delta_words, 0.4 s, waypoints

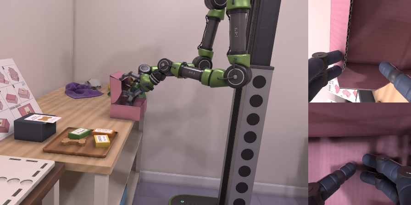R -120 394 1530, -36 91 -20, 1 22 98, 6, tips 0 -14 146, 12 12 147, -12 7 142. L -134 245 1414, -98 17 10, 18 98 4, 50, tips 0 36 146, 12 -31 146, -12 -32 146. Base. Camera 414, 2 22 97, 100 -8 0

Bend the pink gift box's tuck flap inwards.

R left 3 up 9 near 12 tipaway 3 cw 2 tipleft 9 open 20t500500500i500500500m500539510 L right 51 down 14 near 81 tipaway 16 ccw 14 tipright 18 open 2t500500500i500498500m500498501 B500500500
